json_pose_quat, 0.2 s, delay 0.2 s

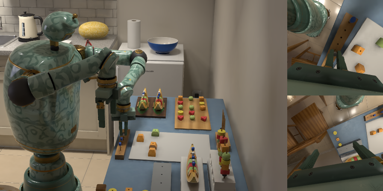R 454 -344 1130, 0 0 -100, 0 100 0, 110. L 382 58 862, 0 -1 -100, 93 38 -1, 11. Base. Camera 901 -1559 1721, -23 90 -37, 97 25 1
{"right": {"position": [0.454, -0.344, 1.130], "rotation": [0.001, -0.001, 1.000, -0.001], "gripper": 0.110}, "left": {"position": [0.382, 0.058, 0.862], "rotation": [0.002, 0.558, 0.830, -0.006], "gripper": 0.011}, "base": [0.000, 0.000, 0.000]}

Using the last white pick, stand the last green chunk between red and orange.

{"left": {"position": [0.386, 0.061, 0.898], "rotation": [0.000, 0.558, 0.830, -0.006], "gripper": 0.008}}
